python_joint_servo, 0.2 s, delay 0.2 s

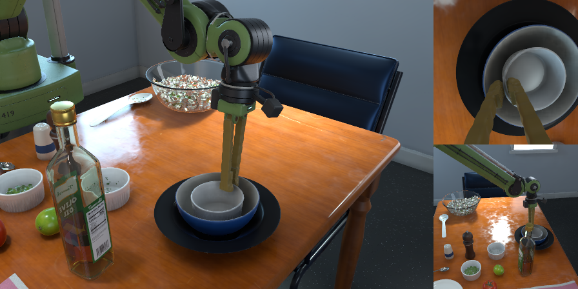R joints -2 43 126 -9 88 -6, 870 -6 77, 3 -16 -99, 15 -97 17, 4. Torso joints 174. Camera 1268 -532 523, -55 68 -49, 77 63 0
arm.servo_j([-0.043, 0.758, 2.203, -0.165, 1.529, -0.108])
arm.gripper.move(0.004)
torso.move(0.174)

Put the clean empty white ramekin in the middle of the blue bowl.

arm.servo_j([-0.042, 0.762, 2.207, -0.165, 1.530, -0.109])
arm.gripper.move(0.014)
